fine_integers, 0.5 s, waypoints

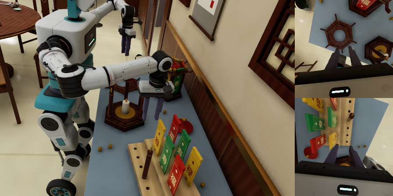R 492 -353 271, 0 1 -100, -97 -25 0, 42. L 299 250 274, 0 0 -100, 64 -77 0, 35. Base. Camera 431 -1027 834, 4 82 -57, 99 5 15
49151,-35322,27099,-24807,19169,80,4177,29934,24970,27375,-29548,-10632,-28,3524,0,0,0

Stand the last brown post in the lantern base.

50781,-47693,24876,-24688,19439,-47,4177,29934,24982,27349,-29534,-10627,-21,3524,1,-8,1
